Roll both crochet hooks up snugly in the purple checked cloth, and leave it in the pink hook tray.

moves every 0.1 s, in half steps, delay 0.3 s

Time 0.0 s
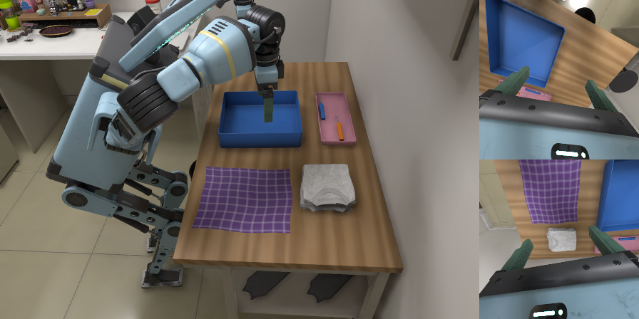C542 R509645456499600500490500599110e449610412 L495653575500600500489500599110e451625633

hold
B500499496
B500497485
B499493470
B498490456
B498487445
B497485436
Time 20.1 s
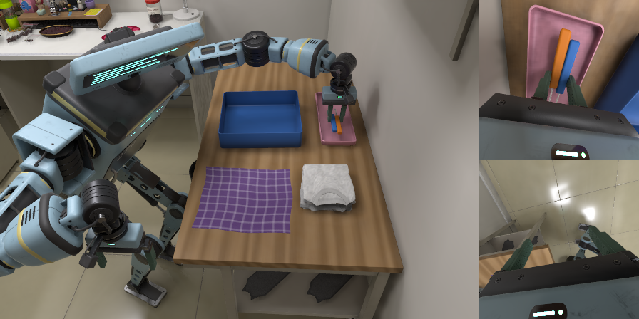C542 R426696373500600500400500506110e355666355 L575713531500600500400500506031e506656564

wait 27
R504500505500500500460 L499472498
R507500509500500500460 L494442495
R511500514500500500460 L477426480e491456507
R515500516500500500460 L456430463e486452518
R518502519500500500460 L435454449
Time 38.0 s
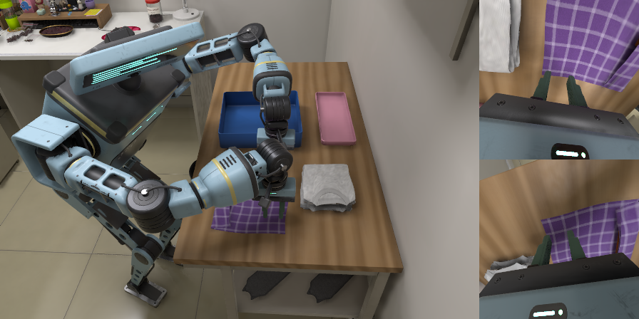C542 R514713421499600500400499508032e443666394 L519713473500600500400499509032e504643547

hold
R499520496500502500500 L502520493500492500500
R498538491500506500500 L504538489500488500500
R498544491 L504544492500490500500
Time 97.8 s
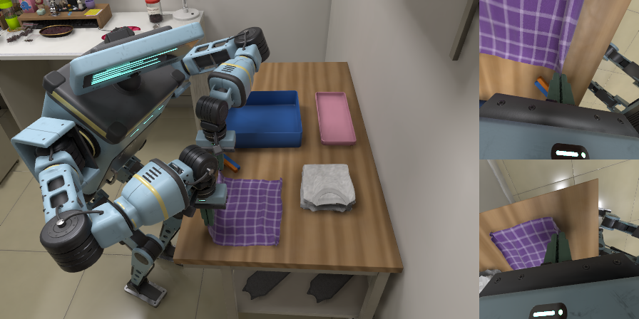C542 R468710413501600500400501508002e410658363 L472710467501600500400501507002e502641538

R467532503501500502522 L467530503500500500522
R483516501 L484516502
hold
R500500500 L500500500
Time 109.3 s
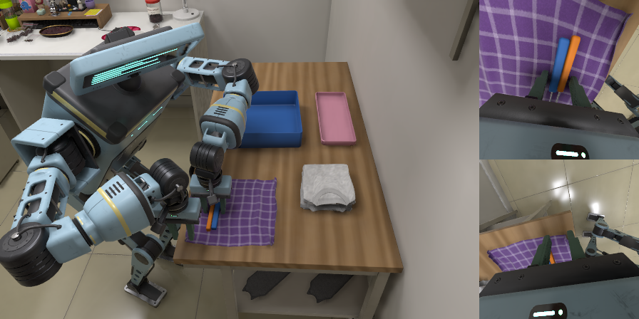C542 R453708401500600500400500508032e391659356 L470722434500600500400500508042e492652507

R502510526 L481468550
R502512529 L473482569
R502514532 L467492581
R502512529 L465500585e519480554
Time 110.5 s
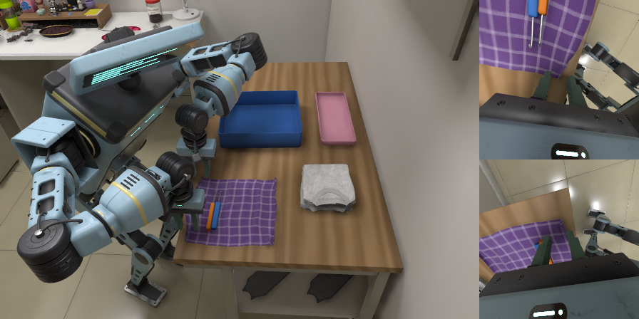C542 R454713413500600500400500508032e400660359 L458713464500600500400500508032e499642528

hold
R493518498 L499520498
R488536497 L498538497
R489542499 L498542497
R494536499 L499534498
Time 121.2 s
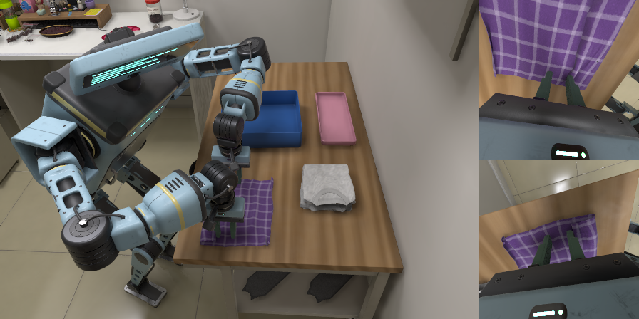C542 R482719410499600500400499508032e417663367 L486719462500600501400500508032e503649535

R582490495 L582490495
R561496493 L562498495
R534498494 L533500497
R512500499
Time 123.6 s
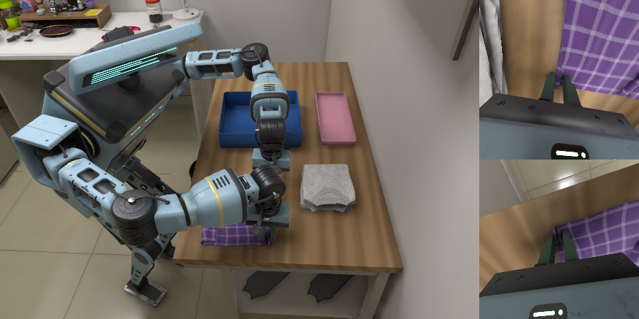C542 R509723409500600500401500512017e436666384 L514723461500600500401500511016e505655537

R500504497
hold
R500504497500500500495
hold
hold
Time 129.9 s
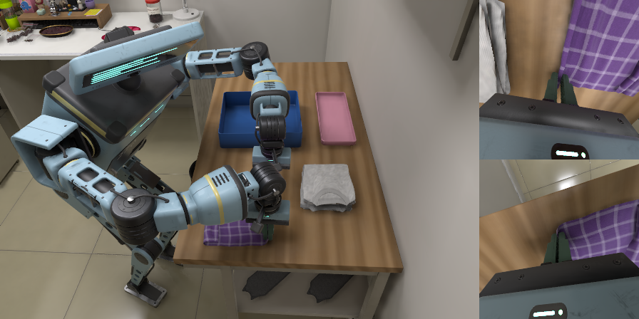C542 R509721409500600499401500511002e436665384 L514721461500600500401500511008e505654537

R457428503e472458474 L455424504
R445422505501498502500 L442418504
R434424506 L434422506502498499500
R425432508 L424430506
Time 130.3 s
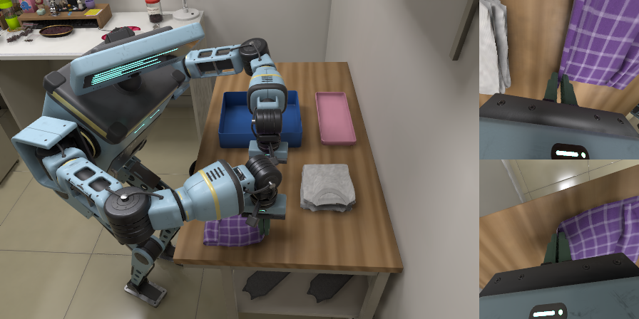C542 R505714409500600499401500511002e434661382 L510713461500600500401500511008e504651538

R415444508 L414444506
R408458508500498500500e441478460 L407458507e484460499
R402474508e436484461 L401474509
R399488507e435494462 L398486509501498502500
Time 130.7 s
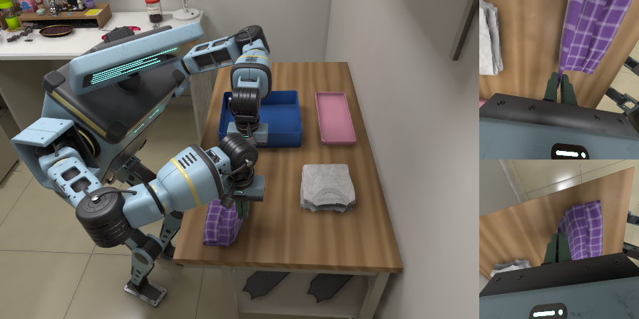C542 R490698411500600500401500510002e425653374 L495697462501600500401501510008e502640539

R399508507e436508464 L397506507
R402526508501498502500e435516465 L401526506
R409546507e438520470 L408546506500498500500
R419560507 L417560507
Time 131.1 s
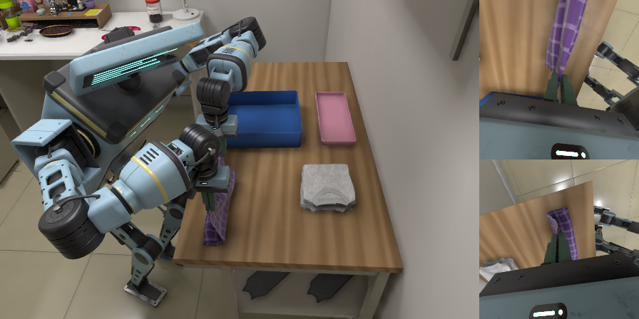C542 R469693412501600499400501510002e412650366 L473692464501600500400500509008e498633538

R432574504 L431574506
R447582503501498502500 L448584505
R467576503 L467576503
R481558502500498500518 L478560502498498501512
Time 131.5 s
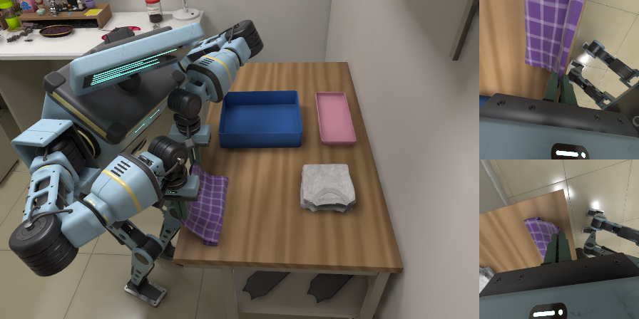C542 R450703414501600499400501509002e399654359 L454703465501600500400501508008e496632530

R491532502 L490534500
hold
R500500500
R502496499 L503496500
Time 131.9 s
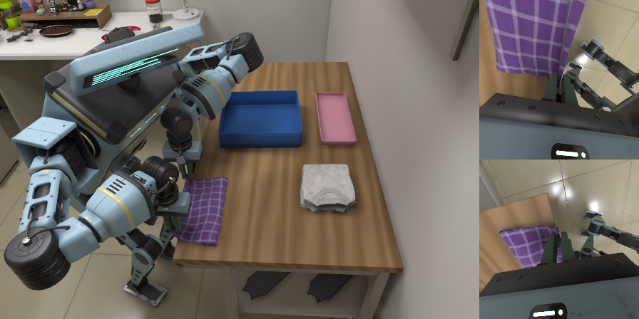C542 R444718414500600500400500507017e393662357 L447718466500600500400500508018e496639522

R506478498 L507478499
R514460499500500500540e511476504 L514460499500500500540e499476518
R539462498500500500540e529476511 L540460496500500500540
R563474496500500500540e546482517 L566472494500500500540
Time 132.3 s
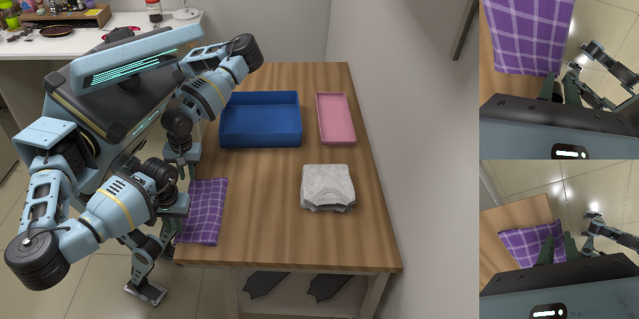C542 R444718414500600500400500508020e393663356 L447717466500600500400500508020e496639521

R579488494501500502535 L585488495501500502531
R585494495500500500500 L586496494
R572502495 L572502495
R552500495 L555500495
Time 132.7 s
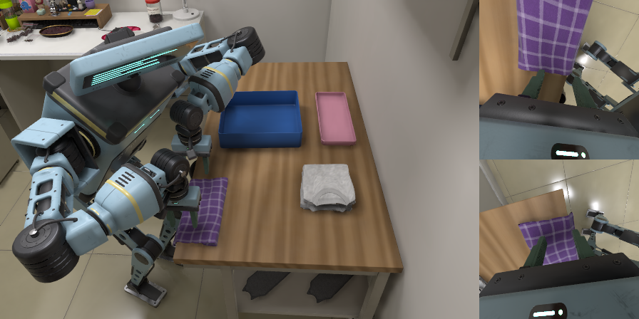C542 R454710413500600500400500508058e398659358 L458710465500600500400500508063e497637528

R528500496 L529502498
hold
L500500500
hold
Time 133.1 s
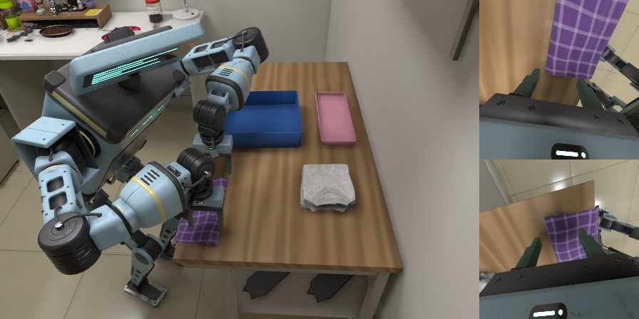C542 R467710412500600500400500508072e409659363 L472710464499600500400499508072e501640534

hold
hold
L499498498
hold
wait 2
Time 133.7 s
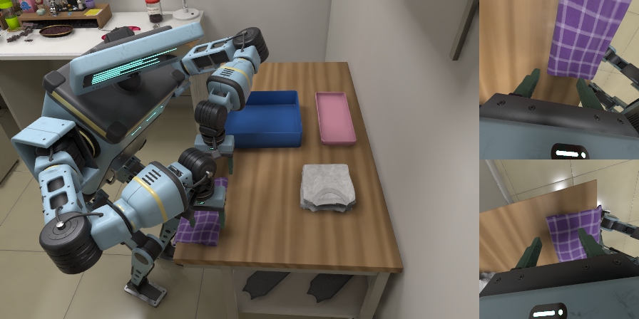C542 R468710412500600500400500508072e409659363 L472710464500600500400500508072e501640535

R498504524 L498518501500500500504
R499514544 L498538501
R499534538e521508511 L498548501e503518490
R499552518 L500548500e503516490
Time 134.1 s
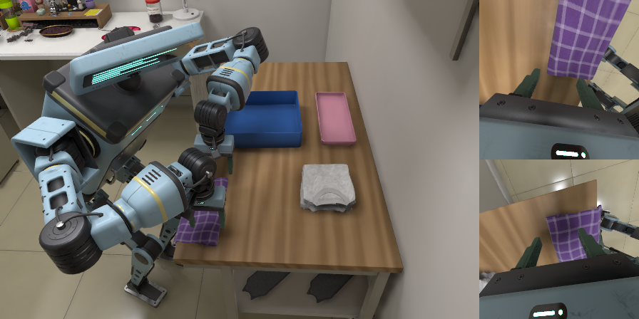C542 R468710413500600500400500508072e409659363 L472710464500600500400500508072e501640534

R499552506 L499540498
R498540501 L500528500
R500520500 L498514501
R500506500
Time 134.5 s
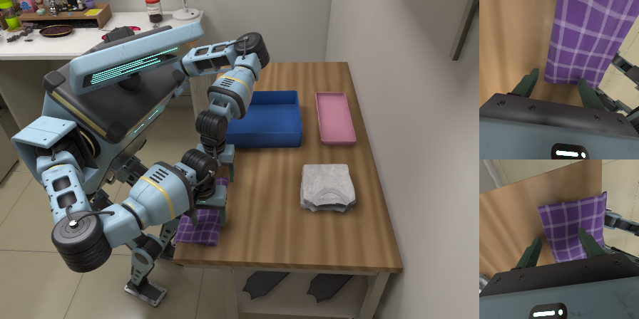C542 R467718419500600499400500508072e413661365 L472720464500600500400500508076e501644533

hold
R500500500500500500460 L502500499500500500460
R500500500500500500460 L502500499500500500460
R500500500500500500460 L500500500500500500460
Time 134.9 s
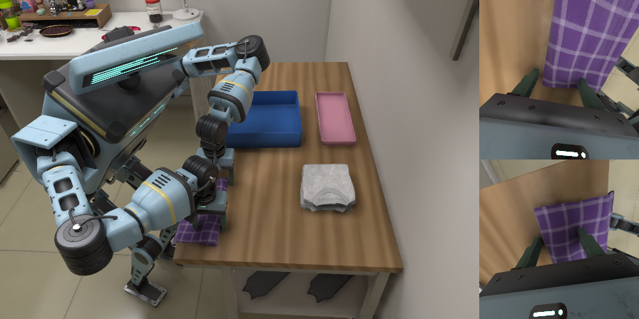C542 R467722419500600500400500508072e414664365 L471723464500600500400500508076e502646532

R500500500500500500490 L500498500500500500460
R500500500500500500490 L500498500500500500490
R500500500500500500490 L500500500500500500490
R500500500500500500490 L500500500500500500490
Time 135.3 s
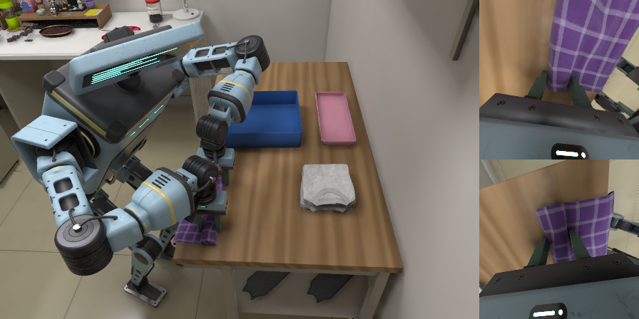C542 R467722419500600500400500508041e414664365 L471723464500600500400500508029e502646532

R500500500500500500490 L500500500500500500490
R500500500500500500490 L500500500500500500491
R500500500500500500490 L500500500500500500493
L500500500500500500490
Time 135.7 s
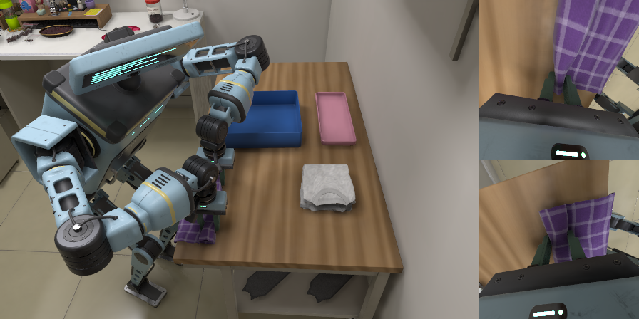C542 R467722419500600500400500508032e414664365 L471723464500600500400500508012e502646532

L500500500500500500495
R499500498500502500490
R500500500500502500490
R502496499501502502490 L501496502
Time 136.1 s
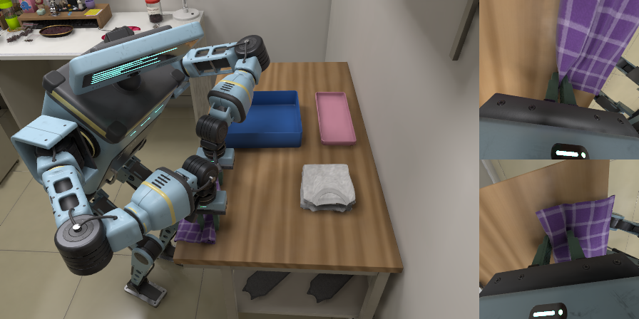C542 R467722419500600500400500507031e414664365 L471722464500600500400500508011e502646532

R504476499 L506476501
R510452500 L510452500
R520434500 L519434498
R529428498 L529426498
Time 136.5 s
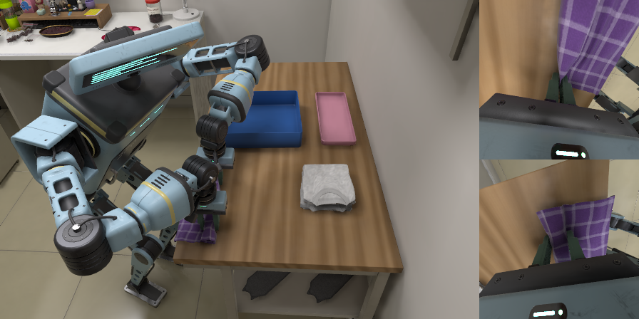C542 R468721419500600500400500507030e413664365 L472722464500600500400500508004e502646532

R543428497 L540428496
R553436497e532462525 L550434496
R562446495 L560444496e495480516
R568454493 L568454496e496484511
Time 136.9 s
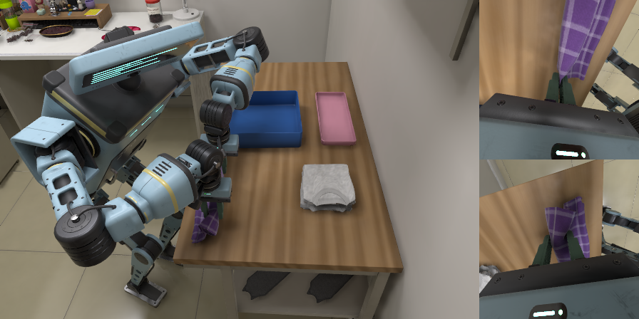C542 R474705419500600500400500508030e417657368 L478705463500600500400500508005e501639537

R573460493 L573462493
R576468494 L576468494
R578468495 L578470495
R576468494 L575470495
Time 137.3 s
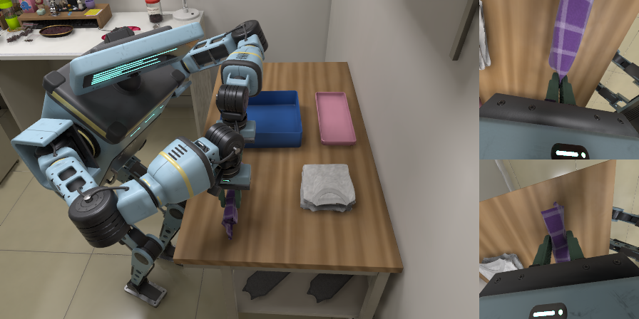C542 R486696418499600500400499508029e423651373 L490696462500600500400500507005e500636539

R566472494 L565474495
R550480496 L549482495
R528490496 L528492496
R509496498499498498500 L509498498
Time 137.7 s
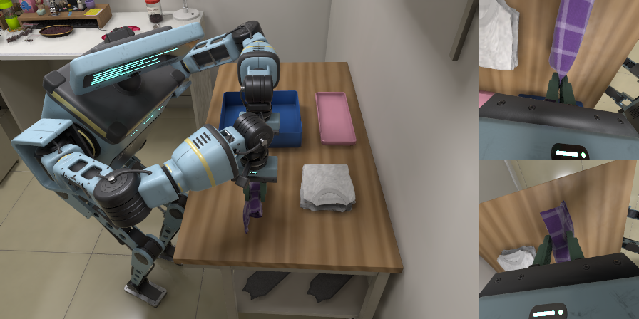C542 R503689417499600501400499508029e433649383 L507689461500600500400500507005e500637539

R502500499
hold
hold
hold
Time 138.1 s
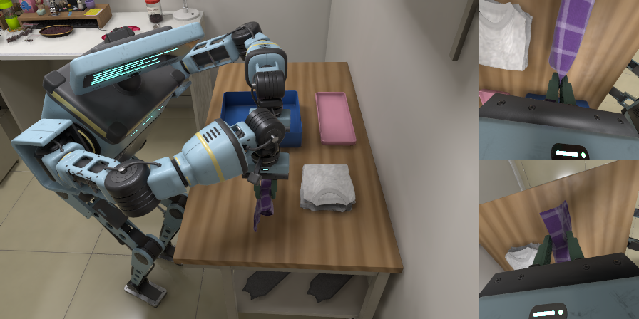C542 R508687416500600500400500508029e437648389 L512687461500600500400500507005e500637537

hold
hold
hold
hold
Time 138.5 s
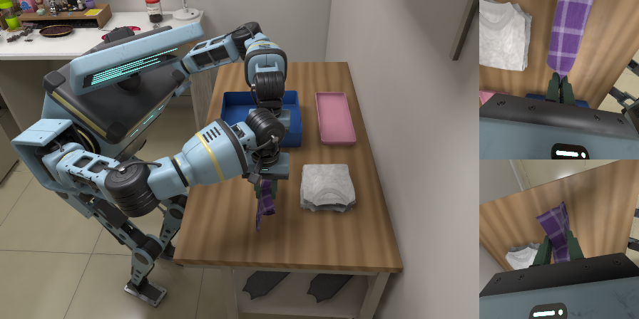C542 R508687416500600500400500508029e438648389 L512687461500600500400500508005e500637537

hold
hold
hold
hold
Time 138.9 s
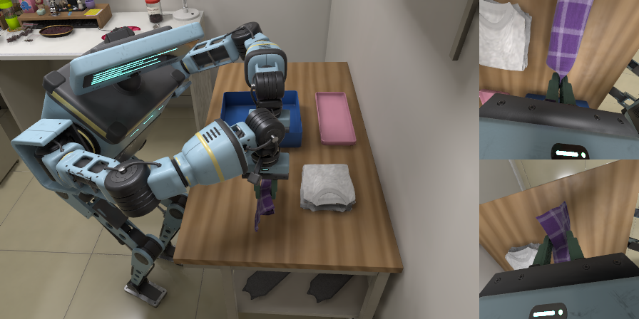C542 R508687416500600500400500508029e438648389 L512687461500600500400500508005e500637537

hold
hold
hold
hold
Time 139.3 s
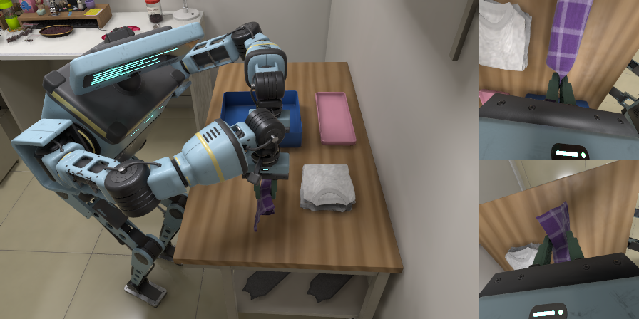C542 R508687416500600500400500508029e438648389 L512687461500600500400500508005e500637537

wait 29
R488520501 L486520501
R476542501e483514472 L474542502
R466552501 L464552503
R460550504 L458552502
R454554503 L452552504
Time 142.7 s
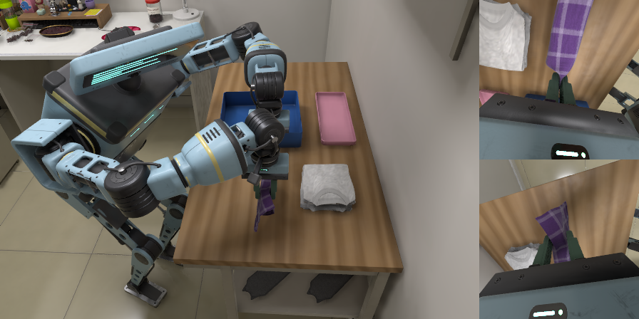C542 R507689417500600500400500508029e437648388 L511688461500600500400500508005e500637537

R453552501 L452550504e504512502
R452550504 L451548505e502506499
R452548504 L451548505
R451548502 L450548504
